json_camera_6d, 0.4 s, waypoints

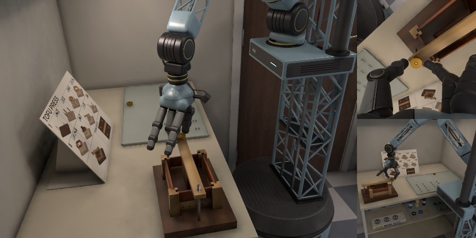R 6 43 1017, 5 88 48, -49 44 -75, 39, tips 0 -32 176, 30 125 157, 0 30 178, -30 124 157. Camera 687, -4 -88 -48
{"arm": {"position": [0.006, 0.043, 1.017], "rotation": [0.868, 0.202, -0.453, -0.494, 0.435, -0.752], "gripper": 0.039, "thumb": [0.000, -0.032, 0.176], "index": [0.030, 0.125, 0.157], "middle": [0.000, 0.030, 0.178], "ring": [-0.030, 0.124, 0.157]}}

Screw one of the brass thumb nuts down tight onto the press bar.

{"arm": {"position": [0.006, 0.043, 1.018], "rotation": [0.867, 0.203, -0.455, -0.496, 0.435, -0.751], "gripper": 0.029, "thumb": [0.000, -0.026, 0.175], "index": [0.030, 0.125, 0.157], "middle": [0.000, 0.022, 0.177], "ring": [-0.030, 0.124, 0.158]}}
